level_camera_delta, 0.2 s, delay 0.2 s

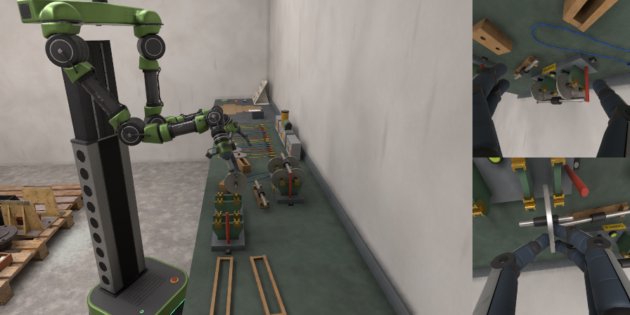R -17 533 1251, 34 94 6, -2 -5 100, 0, tips 0 -8 145, 12 9 147, -12 9 146. L 13 568 1726, 38 76 -53, 78 5 63, 112, tips 0 65 145, 12 -64 147, -12 -64 147. Base. Camera 1600, -1 35 94, 100 2 0

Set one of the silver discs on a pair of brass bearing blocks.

R499543497500501500500t500527484i500477488m500479489 L491539626546491533499t500500500i500500500m500500500 B500500500
